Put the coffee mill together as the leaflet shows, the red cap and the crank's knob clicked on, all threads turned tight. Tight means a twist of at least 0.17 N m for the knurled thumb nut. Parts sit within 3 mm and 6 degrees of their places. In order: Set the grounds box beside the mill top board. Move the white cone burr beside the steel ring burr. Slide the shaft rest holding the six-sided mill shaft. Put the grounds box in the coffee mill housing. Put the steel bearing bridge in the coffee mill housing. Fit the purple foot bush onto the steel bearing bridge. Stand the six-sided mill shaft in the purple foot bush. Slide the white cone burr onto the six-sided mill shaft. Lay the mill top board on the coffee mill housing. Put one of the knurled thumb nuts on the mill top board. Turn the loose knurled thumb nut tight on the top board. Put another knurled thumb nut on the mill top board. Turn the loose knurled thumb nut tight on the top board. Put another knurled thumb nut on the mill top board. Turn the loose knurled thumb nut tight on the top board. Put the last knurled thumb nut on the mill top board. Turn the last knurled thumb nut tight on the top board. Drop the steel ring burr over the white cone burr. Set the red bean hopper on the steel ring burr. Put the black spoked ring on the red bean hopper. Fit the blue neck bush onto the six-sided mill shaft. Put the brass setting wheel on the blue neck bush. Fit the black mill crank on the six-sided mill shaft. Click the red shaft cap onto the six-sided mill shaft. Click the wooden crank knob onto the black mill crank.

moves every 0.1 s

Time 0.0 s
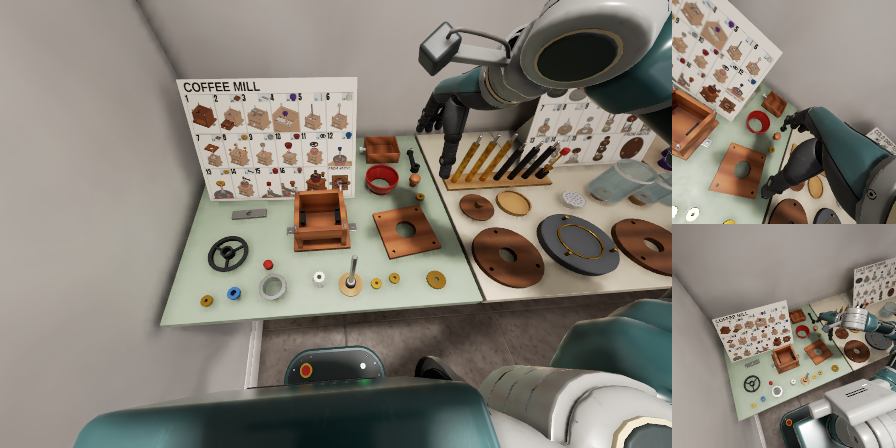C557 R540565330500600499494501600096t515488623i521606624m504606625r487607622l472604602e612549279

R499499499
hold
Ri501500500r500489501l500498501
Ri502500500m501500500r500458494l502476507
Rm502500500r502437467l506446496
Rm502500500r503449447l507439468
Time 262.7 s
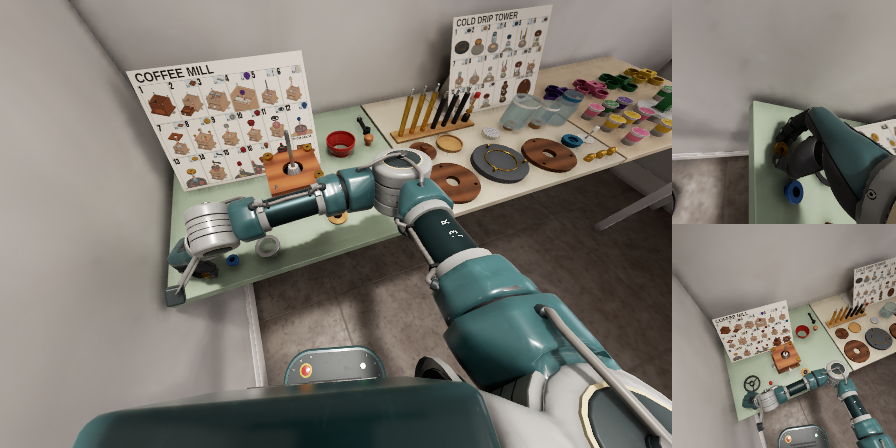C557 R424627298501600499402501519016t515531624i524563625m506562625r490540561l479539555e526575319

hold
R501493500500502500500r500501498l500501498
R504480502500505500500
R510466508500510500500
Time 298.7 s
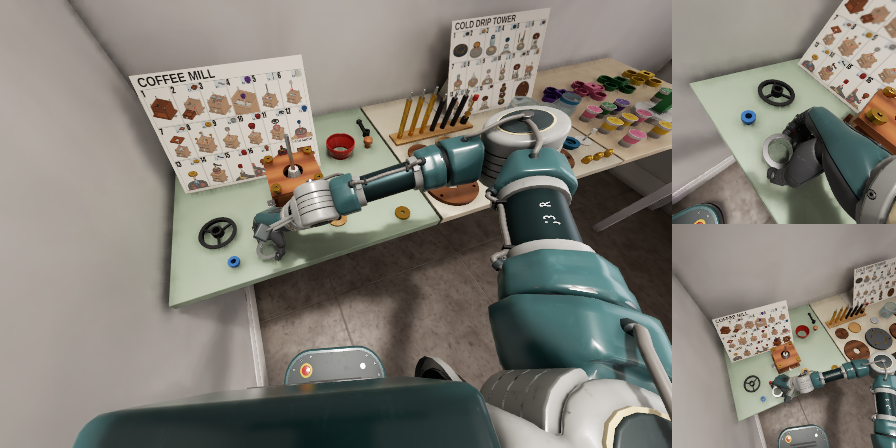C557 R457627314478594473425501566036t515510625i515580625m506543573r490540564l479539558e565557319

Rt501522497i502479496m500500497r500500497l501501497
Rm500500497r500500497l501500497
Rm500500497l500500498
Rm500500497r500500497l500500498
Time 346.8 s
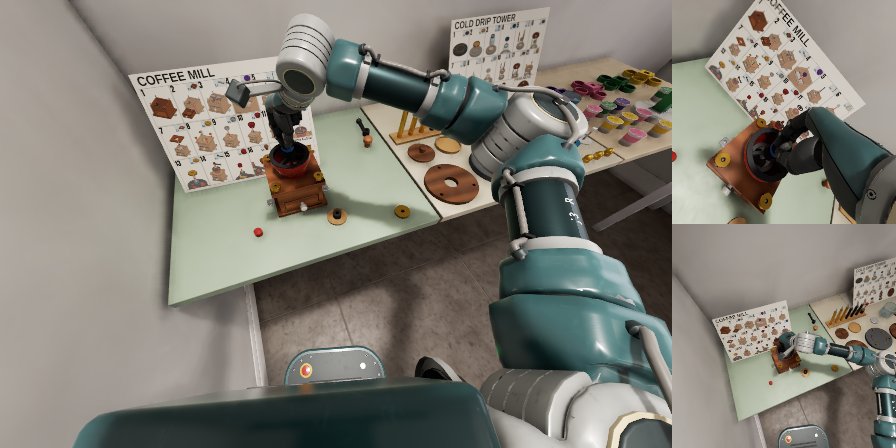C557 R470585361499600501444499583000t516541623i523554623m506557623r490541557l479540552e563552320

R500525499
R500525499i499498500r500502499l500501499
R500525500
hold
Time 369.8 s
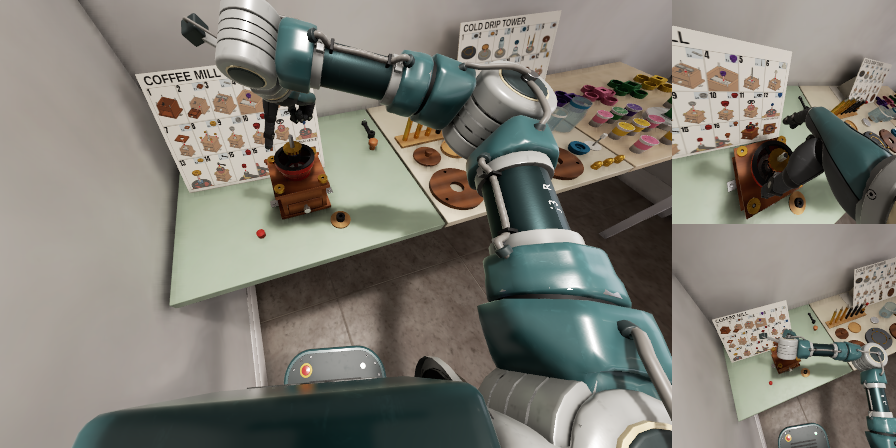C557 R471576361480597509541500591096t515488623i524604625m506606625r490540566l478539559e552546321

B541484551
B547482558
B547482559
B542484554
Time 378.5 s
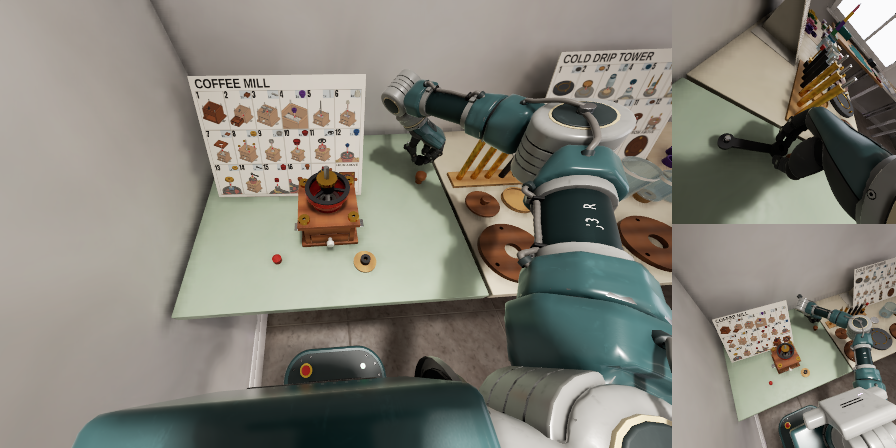C557 R562617383501600500600499501018t515530624i524564625m507562625r490541557l478541551e576552314

R478479482500465500500t501519493i498491497m499490496e528482484
R480481484500465500500t501522493i498490497m499489496r499502499e526485483
R481481485500466500500
R482482485500466500500t501521493
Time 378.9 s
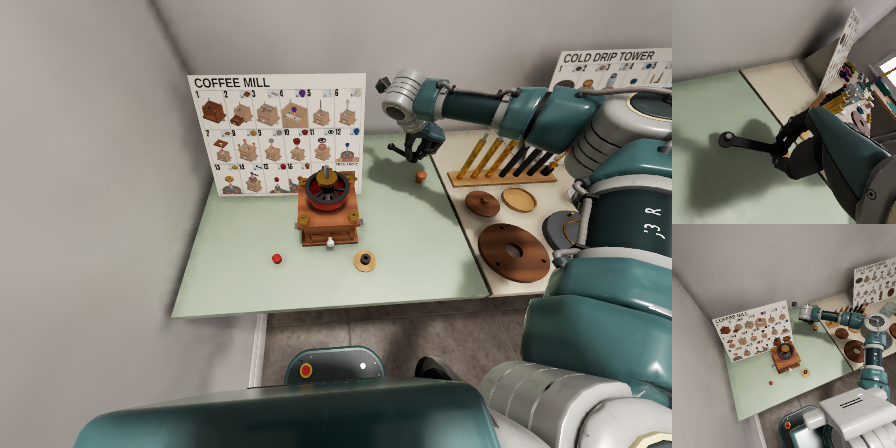C557 R554609377501600500588499548017t515531624i524564625m506562625r490542556l478542551e587545307

R482483485500465500500
R483484486500465500500
R483484486500465500500e523494479
R484484487500465501500e520494480
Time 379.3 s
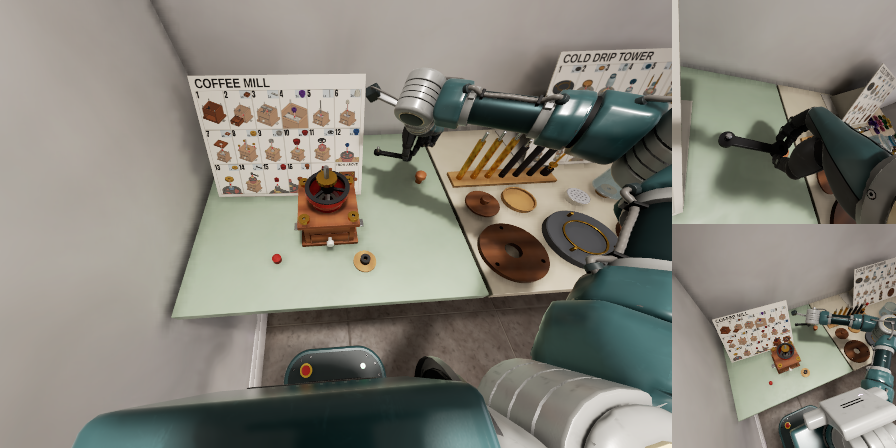C557 R547603372501600500554499584017t515531624i524564625m506562625r490543556l478542551e596543299

R484485486500466501500e519497480
R484485487500466500500e518499480
R484486487500465500500e516500481
R484486487500465500500
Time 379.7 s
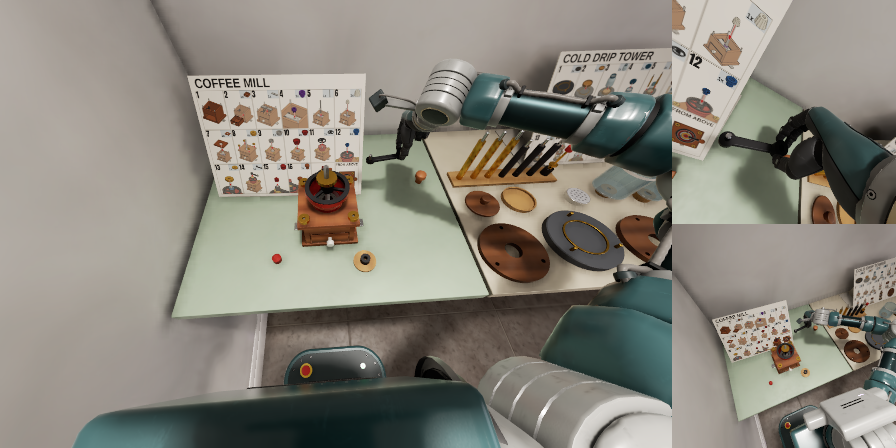C557 R541597367500600500507500600017t515531624i524564625m506562625r490543556l478542551e603541291

R484486487500465501500
R484486487500465500500
R484486487500465500500
R484487487500465500500
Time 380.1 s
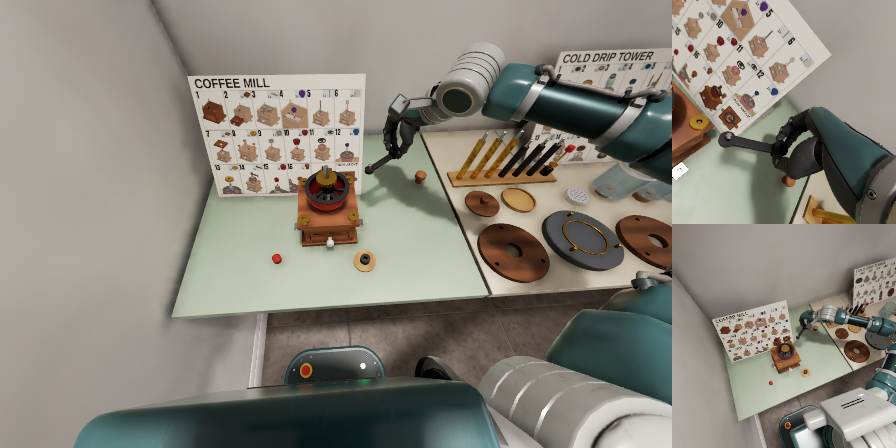C557 R534592362500600500459500591017t515531624i524564625m506562625r490543556l478542551e607542286

R484487487500465501500e502500497
R484487487500465501500
R484486487500465500500
R483487487500465500500
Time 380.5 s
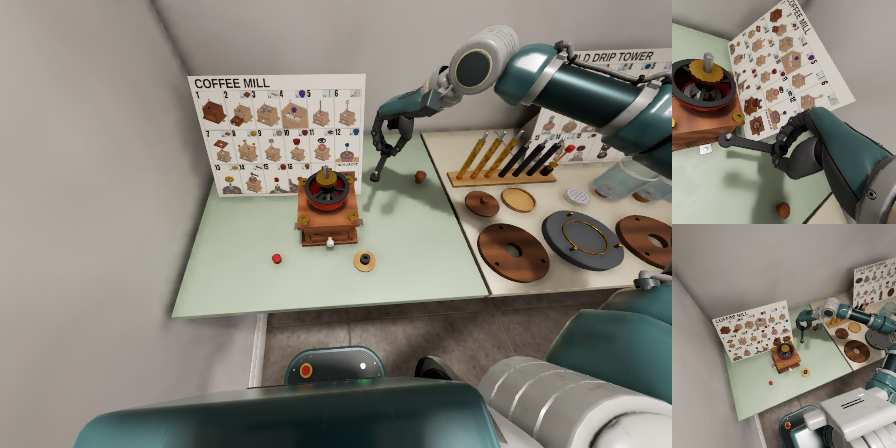C557 R529587358499600500424499565017t515531624i524564625m506562625r490543556l478542551e607542287

R482488487500464500500
R482488486500464500500
R482488486500465500500e486500517
R482488486500465501500e483498519
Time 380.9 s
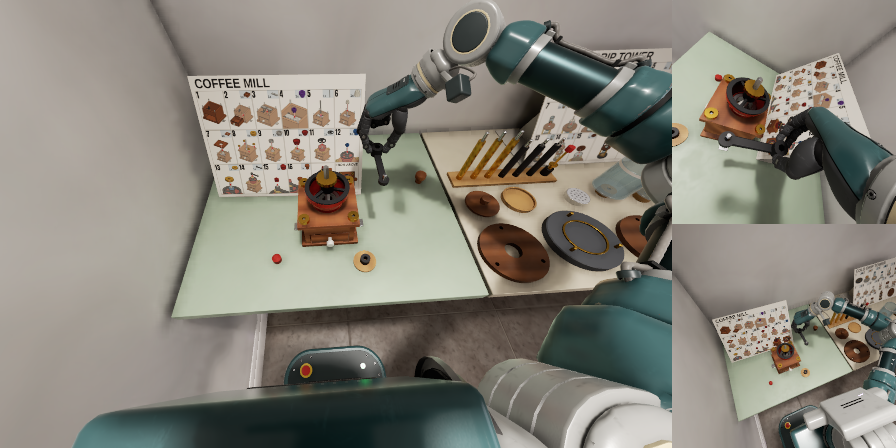C557 R521582352499600499401499515017t515531624i524564625m506562625r490543556l478542551e602543293

R481488486500465500500
R481488485500465500500t500521493
R480488485500465500500
R479489485500465500500e472498523
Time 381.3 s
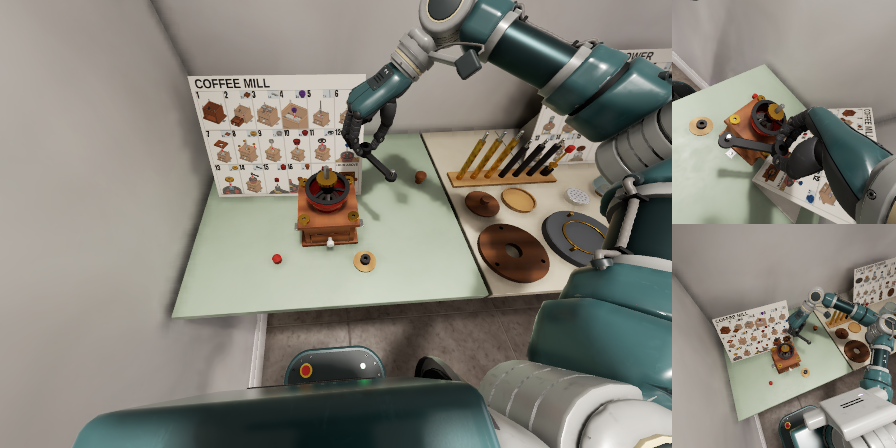C557 R513577346499600499406498465017t515531624i524564625m506562625r490543556l478542551e593543302

R477489484500465500500e469496523
R476489483500465500500e466494522
R475490483500465500500
R473491482500465500500
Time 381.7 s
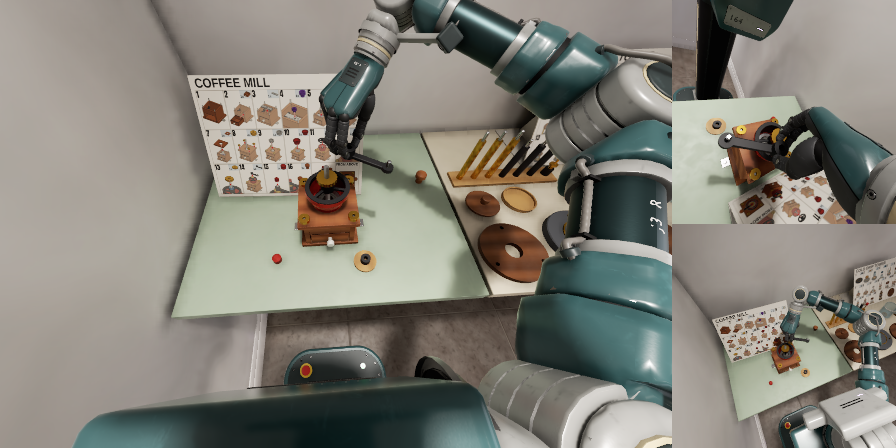C557 R505573341499600498430498429017t515531624i524564625m506562625r490543556l478542551e580540311

R471492481500467500500
R473496483500472499500e465496514
R479499487500479499500
R488503492500489500500
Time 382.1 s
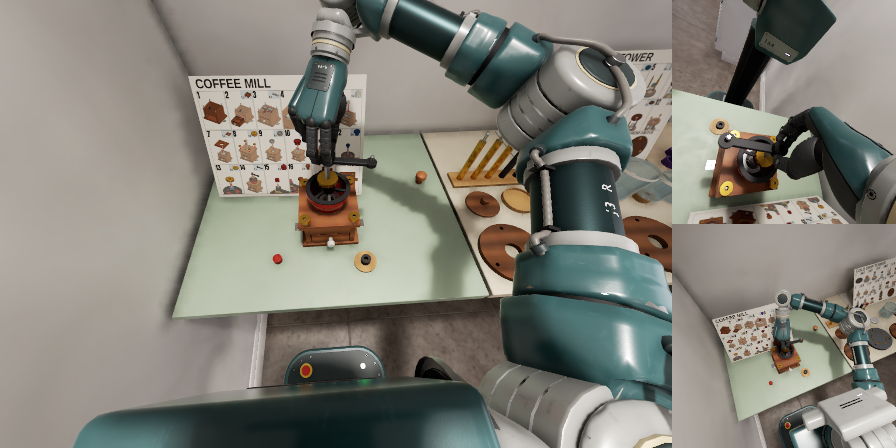C557 R494572334500600498466498406017t515531624i524564625m506562625r490543556l478542551e566539317

R496505497500496500500
R500503499
R499501499
hold
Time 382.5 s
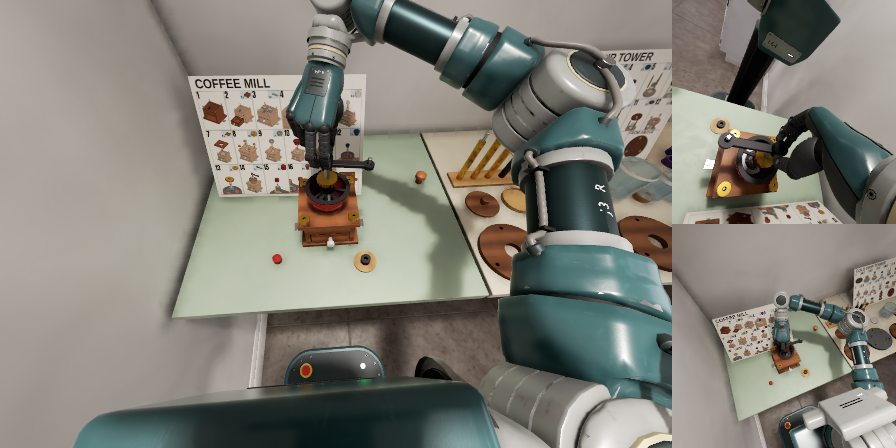C557 R494573334500600498467498406017t515531624i524564625m506562625r490543556l478542551e564540317

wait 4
R499500499
hold
hold
R499500499
hold
Ri498489496m500490496
R499500499499500499500
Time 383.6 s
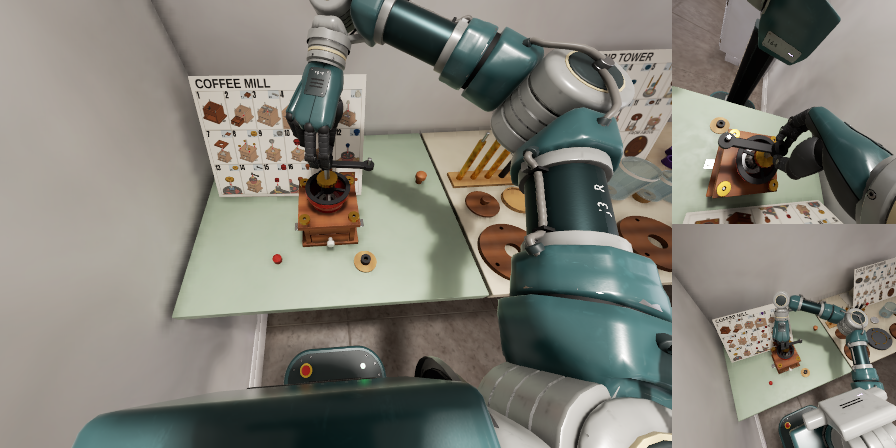C557 R494573334500600498467498406017t515531624i524564625m506562625r490543556l478542551e564540317

R499501501499500497500
R499501501499500496500
R499501500t500514496i499493498m500493498
R499502499
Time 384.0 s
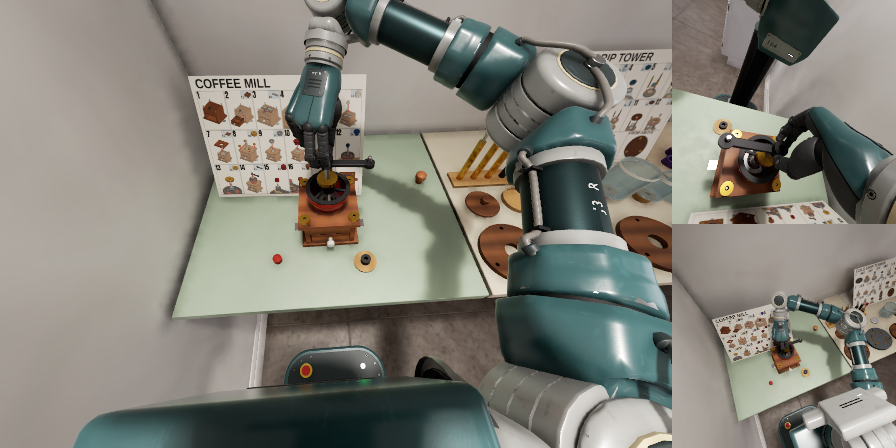C557 R494574334503600496467498406018t514531624i523564625m506562626r490543556l478542551e563540318

R500503499
R500503499m500493497
R499503498
R499503498
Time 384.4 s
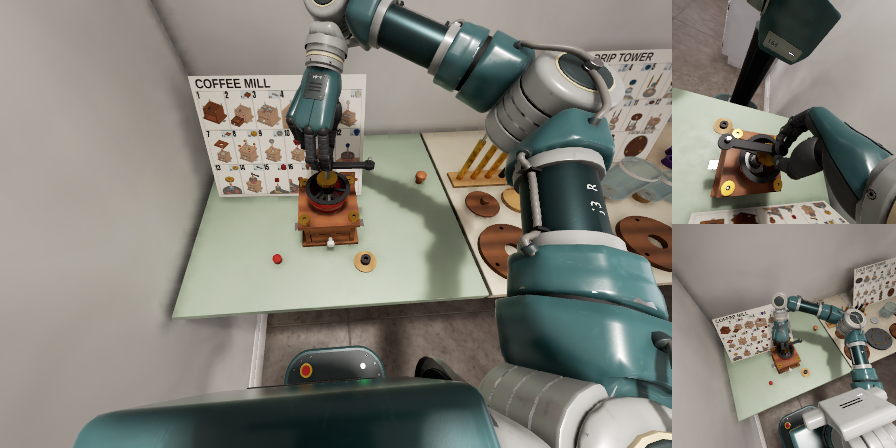C557 R494575334503600496467498406018t514530624i523564625m506562626r490543556l478542551e563541318

R499504499
hold
R499501499
hold
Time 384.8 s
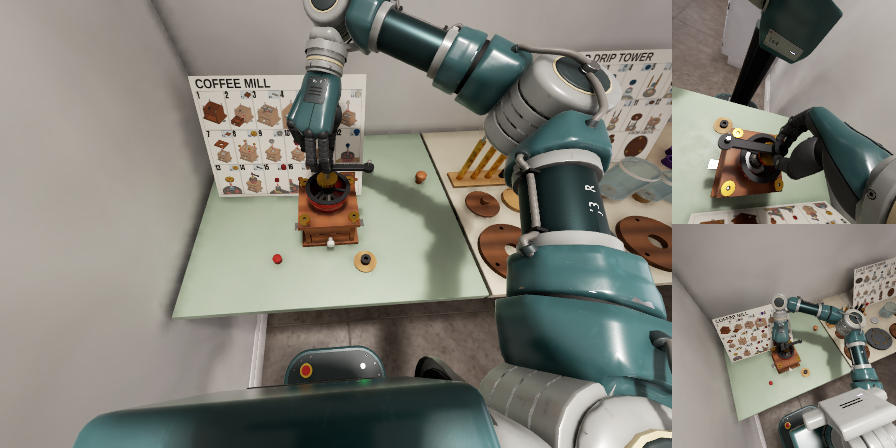C557 R494576334503600496467498406018t514530624i523564625m506562626r490543556l478542551e563542318

hold
R499504498500495500500
R498509497500492500500
R498512497500493500500
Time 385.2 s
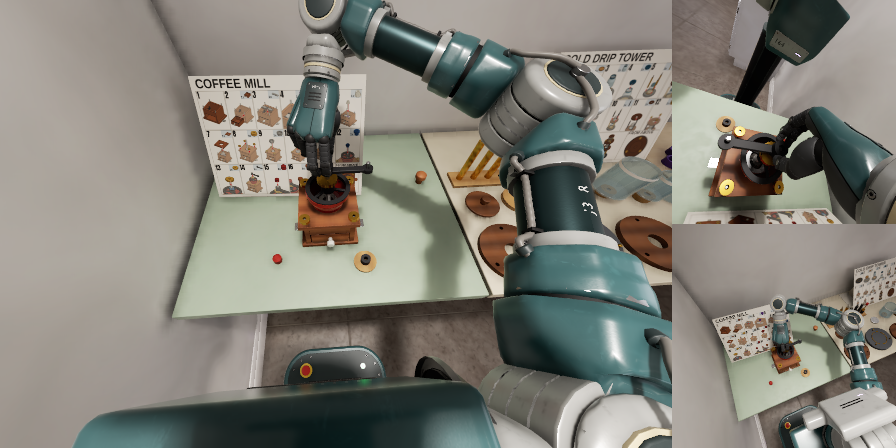C557 R494579334503600496474497404018t514530624i523564625m506562626r490543556l478542551e562543319

R499512498e500503500
R500509499
R499506499
hold
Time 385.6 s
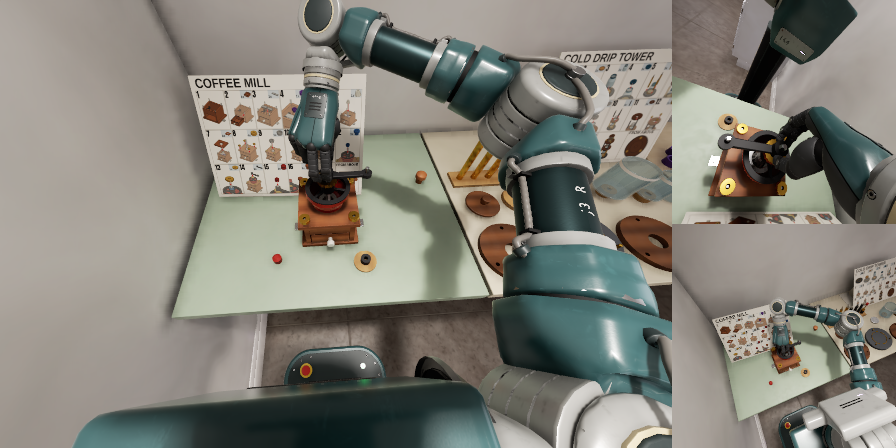C557 R494582334503600497475497403018t514530624i523564625m506562625r490543556l478542551e562544319

hold
Rt502517495i499492498m500492497
Rt502519493i499490497m500491496
Rt501515495i499492498m500493497
Rt500505499i499498499m500497499
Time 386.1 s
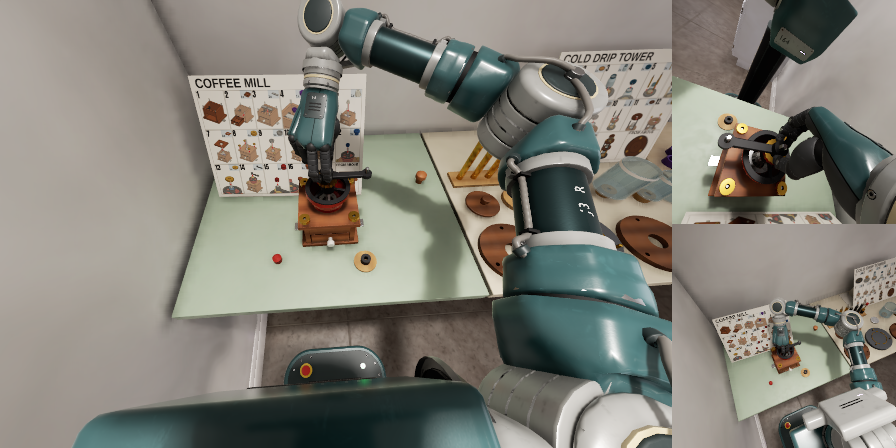C557 R494582334503600497475498403017t514531624i524564625m506562625r490543556l478542551e562544319

R499499499t500499500i500501500m500501500
Rt500498500i500502500m500501500
R499497499t500498500i500502500m500502500
R500493499t500498500i500502500m500503500
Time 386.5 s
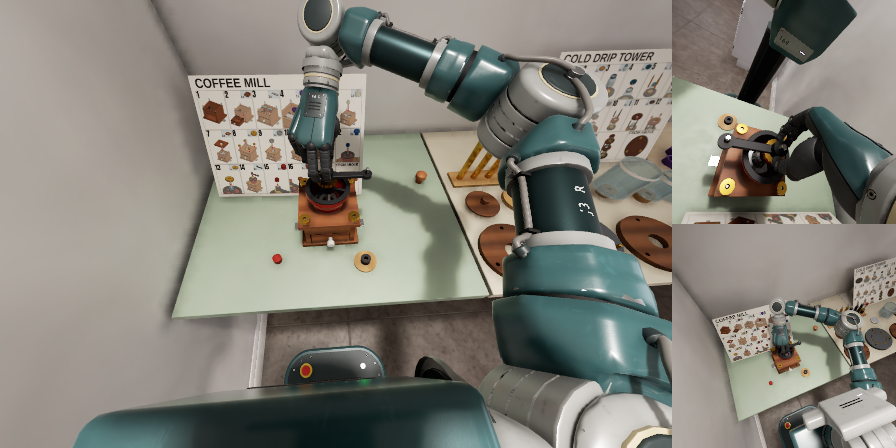C557 R494581334503600496475497403023t514528624i524566625m506564626r490543556l478542551e562544319

R500488499t500495500i500505500m500506500r500499501l500499501
R499485499t500496500i500504500r501497503
R499484498i500501500r500498506l501498505
R499488498t501499500m501501500l501499504
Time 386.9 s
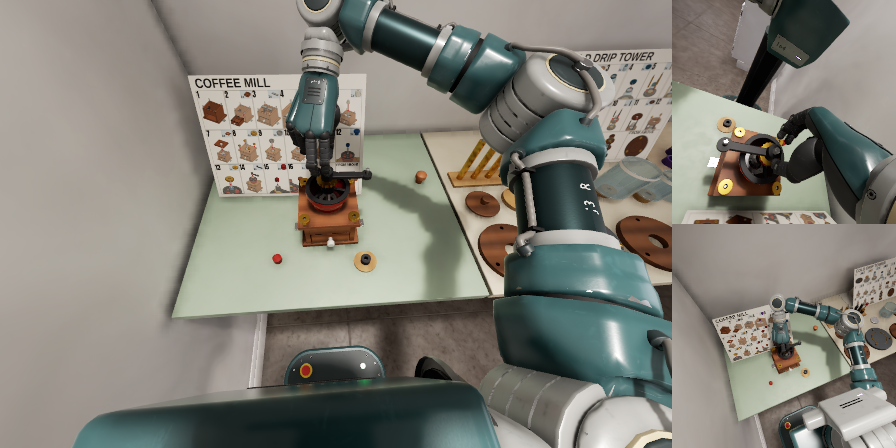C557 R494575334503600497475498403031t514524624i524570625m506570626r490540560l478540554e561541319

R499494499t501500500i500499500r500500503l501498504
R499498499r500500502l500500504
R499499499r500500502
Rr500500502l500500502
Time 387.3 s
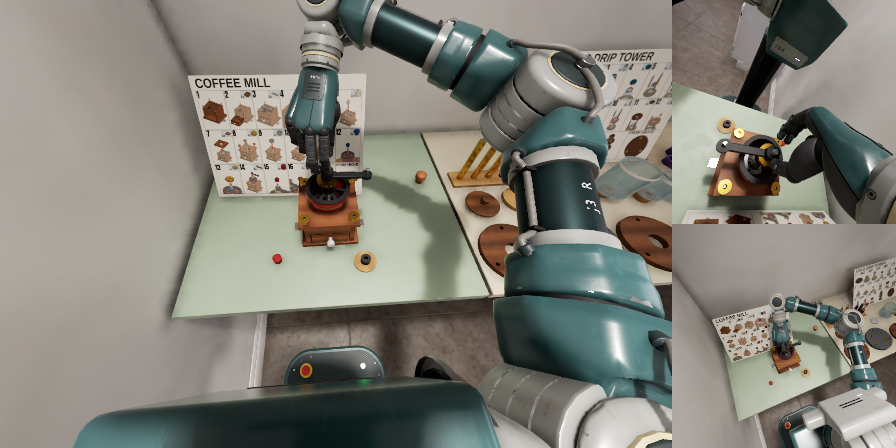C557 R494575334503600497475497403031t515524624i524569625m507570626r490540564l478539559e561541319

Rr500500502l501500501
Rr500500502
Rr500500502
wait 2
R487500493500505500500
R474502486500511500500e495498501
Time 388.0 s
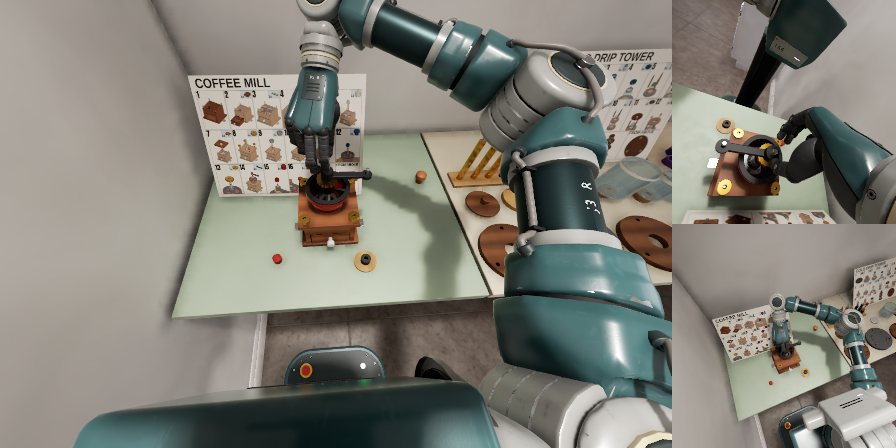C557 R492575333503600496473497404031t515524624i524569625m507570626r490540566l479539559e560541319

R463509478501519500500e497499501
R460517473501526500500e503503500
R462524471501530501500e508506499
R467529471501531501500
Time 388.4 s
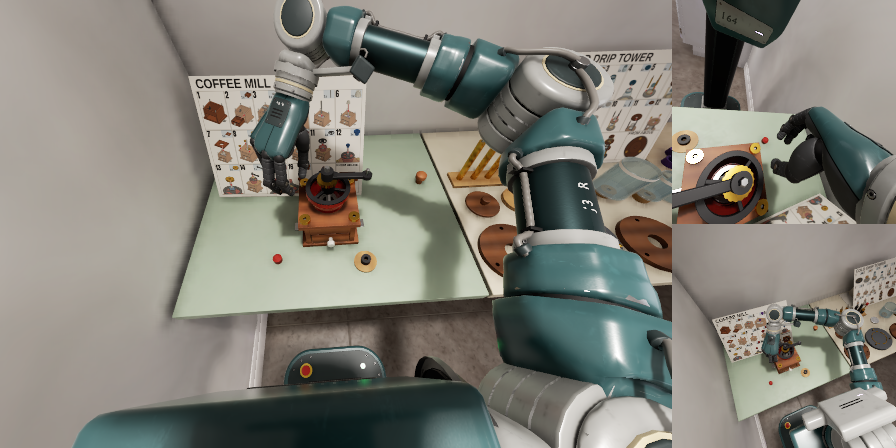C557 R477581324503600497443499418031t515524624i524569625m507570626r490540566l479539559e561541319

R472533473501532501500
R475537475501532501500
R479541477502532501500e509501497
R482545478502532501500e506493497
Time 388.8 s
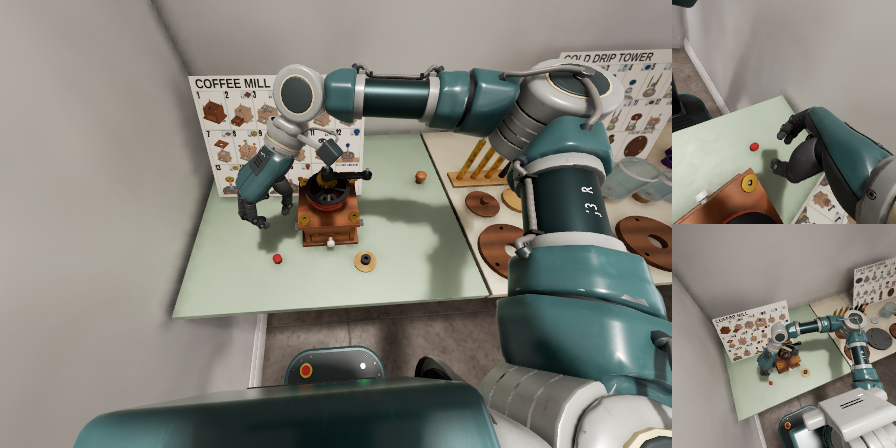C557 R467596314502600498413500450031t515524624i524569625m507570626r490540566l479539559e565543318

R486548481502531501500
R490550484501529501500
R494544489500521501500
R497534493500513501500
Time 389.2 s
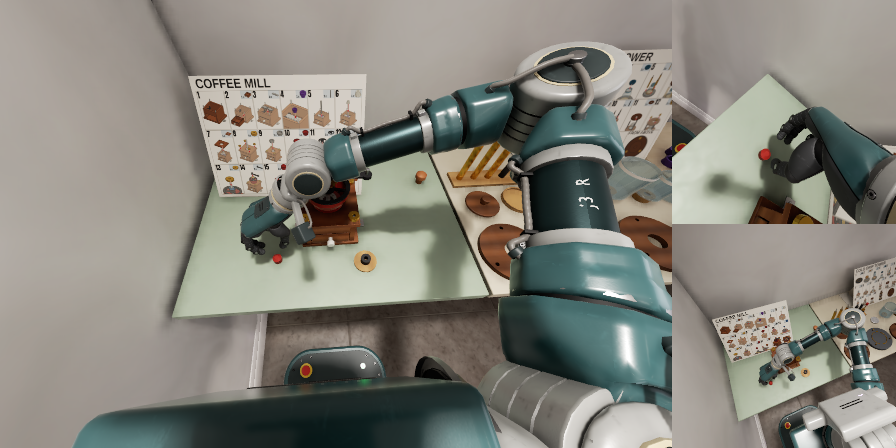C557 R463613308501600498401501485031t515524624i524569625m507570626r490540566l479539559e563540318

R499521497501507500500e493502502
R499511499501504500500e495499501
R499504499e497499500
Re499501500
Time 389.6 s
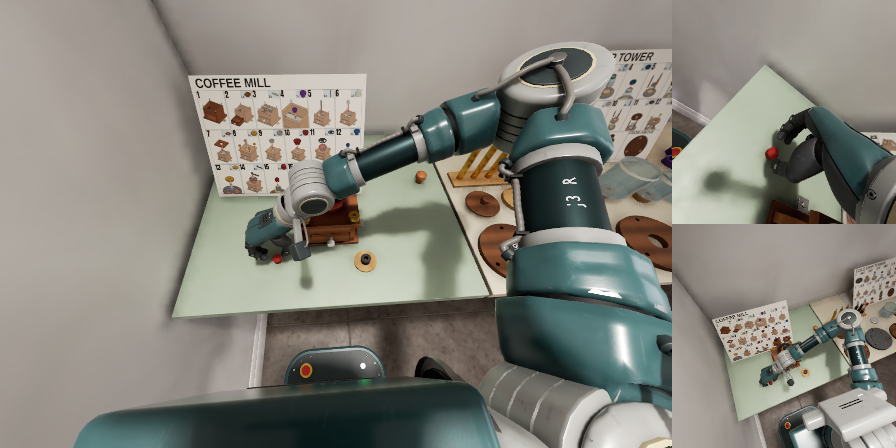C557 R463621307500600499400500494031t515524624i524569625m507570626r490540566l479539559e561540319

hold
hold
hold
R500506499
R500512499500500499500
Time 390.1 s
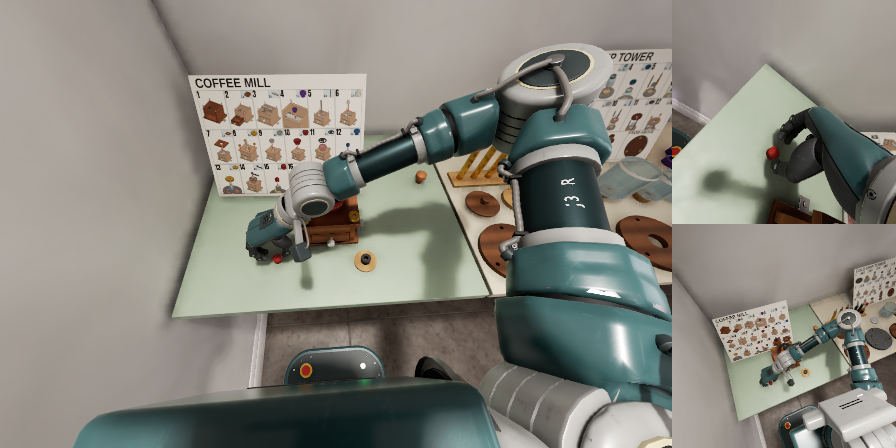C557 R463623307500600499400500494031t515524624i524569625m507570626r490540566l479539559e561540319

R500516499
R500514499
R499509499
R499505499
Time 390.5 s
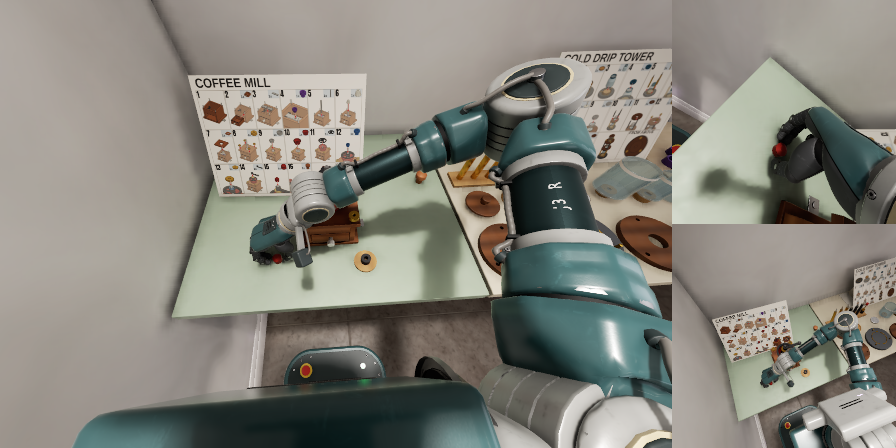C557 R463627307501600499400501494031t515524624i524569625m507570626r490540566l479539559e560544319

hold
hold
hold
Rt500505500i500496500m500494500
hold
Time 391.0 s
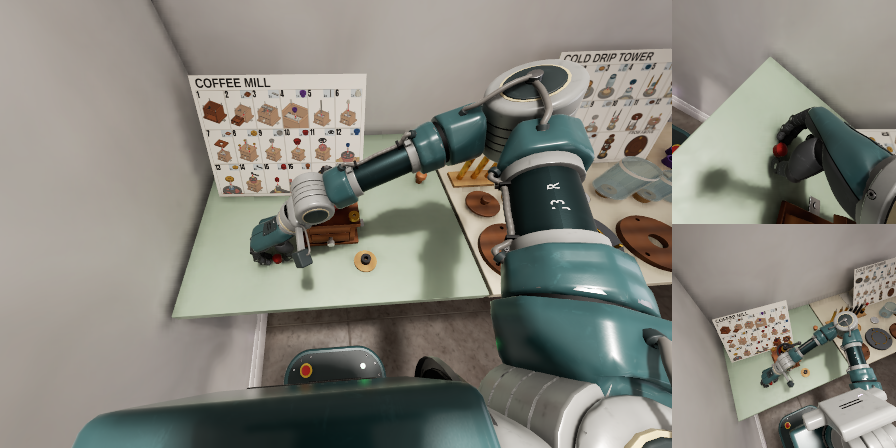C557 R463628307501600499400501494026t515526624i524567625m507567626r490540566l479539559e560545320

Ri500496500m500494500
Rt500504500i500496500m500494500
Rt500504500i500496500m500494500
Rt500501500i500496500m500497499
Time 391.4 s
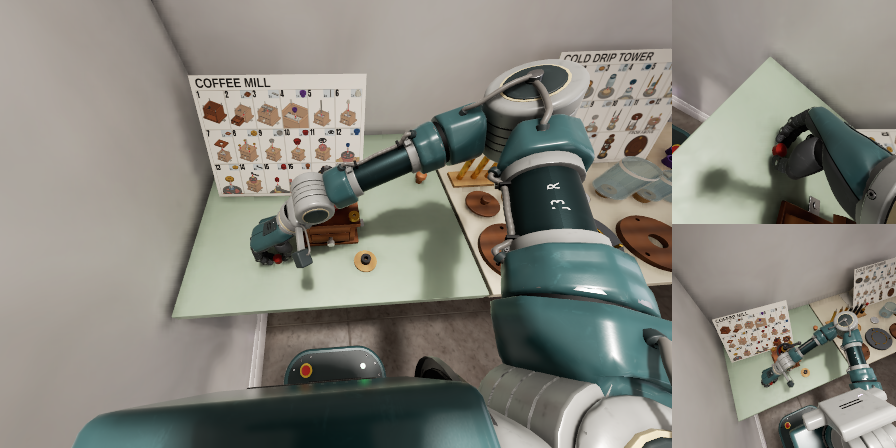C557 R463628307501600499400501494018t515529625i524563625m507562626r490540566l479539559e560545320

Rt500499500i500496500m500500499
Ri500496500
Ri500495500
Rt500506499i500499500m500498500
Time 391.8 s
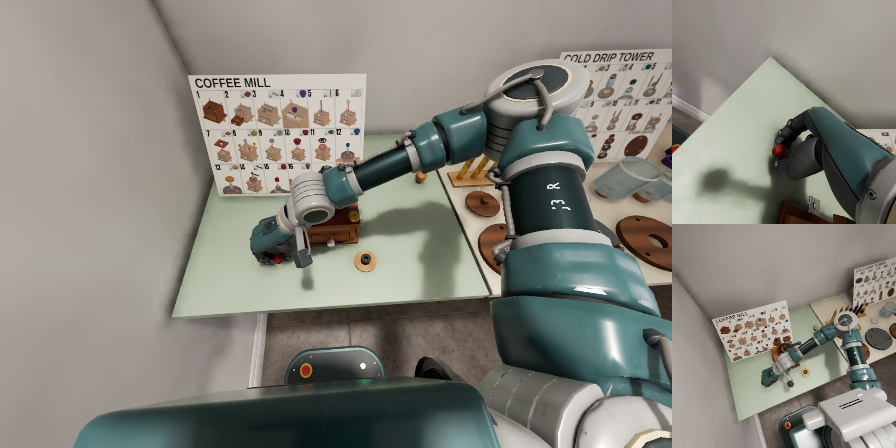C557 R463628307501600499400501494018t515527625i524559626m507562625r490540566l479539559e560545320

Rt501512497i499497498m499495498r500501498l500500498
Rt501512497r500500497
Ri499496498l501500497
Rt501511497i499494498m500494498r500500497
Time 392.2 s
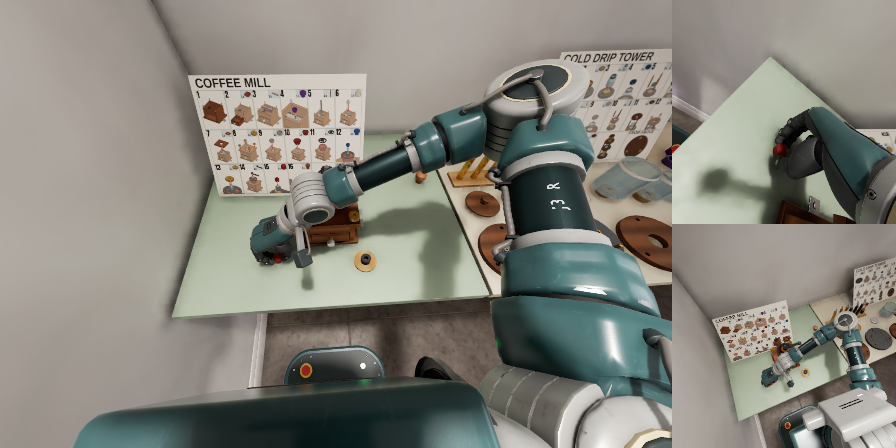C557 R463628307501600499400501494015t515530624i524560625m506561625r490540563l479539557e560545320

Rt501513496i499493498m500493497r500500497l501501498
Rr500500497l500500498
Rr500500497l500500498
R500492500l500500498
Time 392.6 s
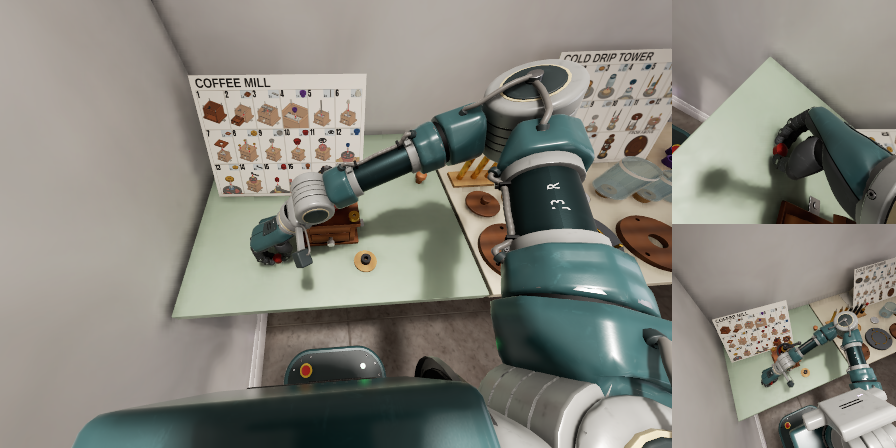C557 R463628307501600499400501494014t515531624i524559625m506560625r490540560l479539554e560545320

R501479501500502500500r500501497l500501498
R503463503501505500500
R507452506500508500500e516469489
R511445511500510500500r500501498l500501499e521466485
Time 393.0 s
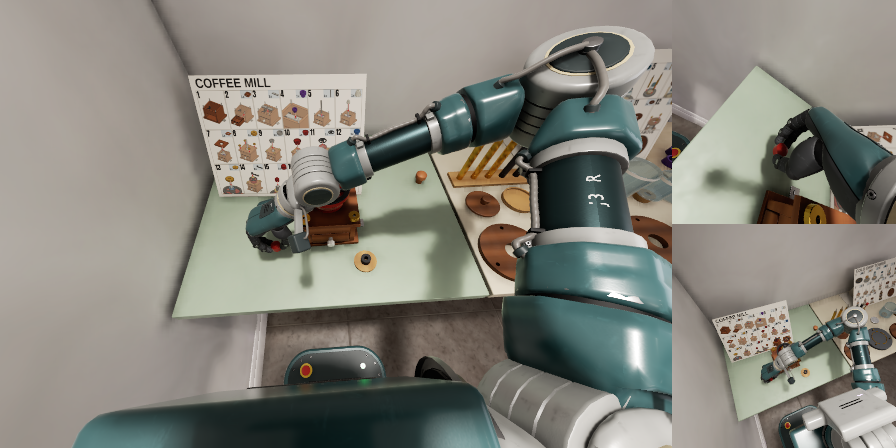C557 R465612310501600499400501502014t515531624i524559625m506560625r490541558l479540552e564536317

R515445514500512500500e525468482
R518447516500514500500e527473480
R520448518499515499500t501514496r499502499l500501499e527477479
R524451520499515499500t501513497e528481477
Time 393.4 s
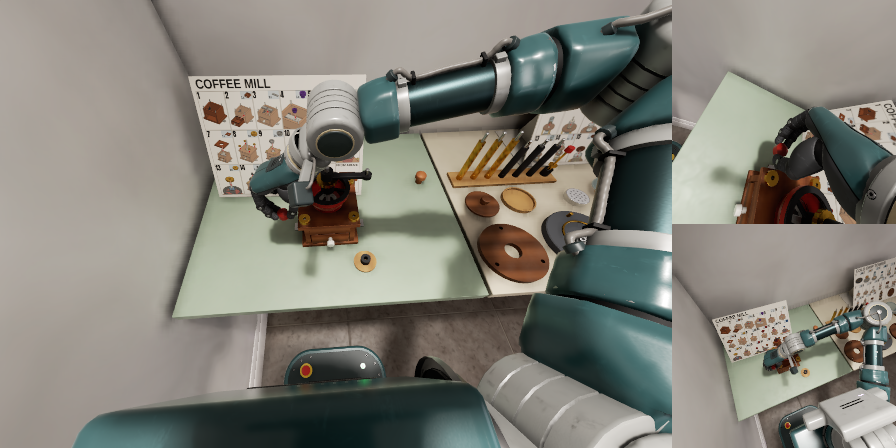C557 R473590317501600498402501522014t515531624i524559625m506560625r490542556l478542551e575524309

R527455523500514500500t501514496e529486476
R532460526500513500500t501513497e529492477
R536467529500512499500t501513496e529498479
R535477528500510499500e525502482
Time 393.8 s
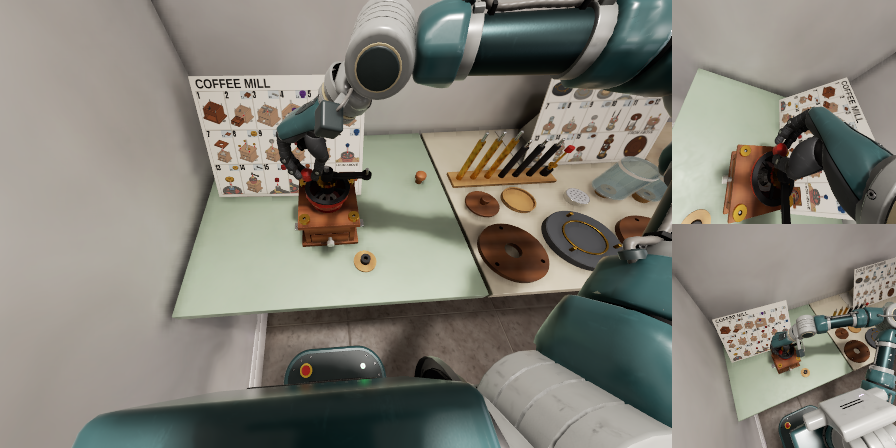C557 R487575328500600498408501539014t515531624i524559625m506560625r490543556l478542551e587520299

R529488523500508500500t501514496
R519497515500505500500t501513496
R508502506
R501504501
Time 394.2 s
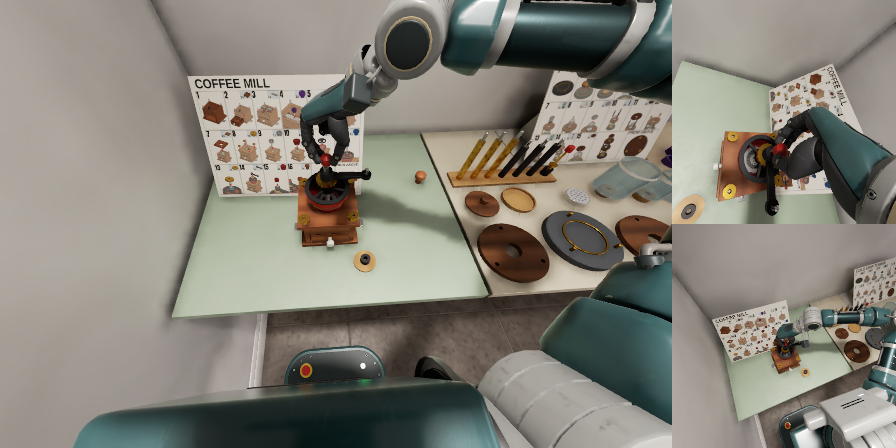C557 R494574334500600498411501545014t515531624i524559625m506560625r490543556l478542551e592522296

hold
hold
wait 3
R498501498
R498502497
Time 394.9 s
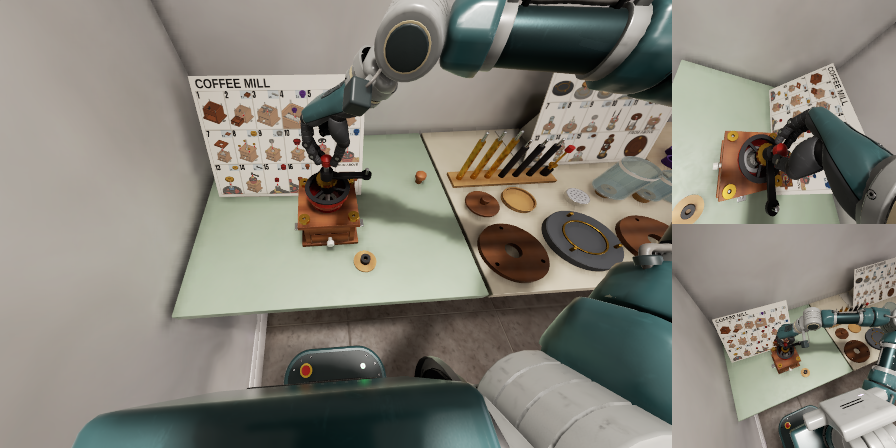C557 R494574334500600498411501545014t515531624i524559625m506560625r490543556l478542551e592523296

R498503497
hold
R499503498
R499504499
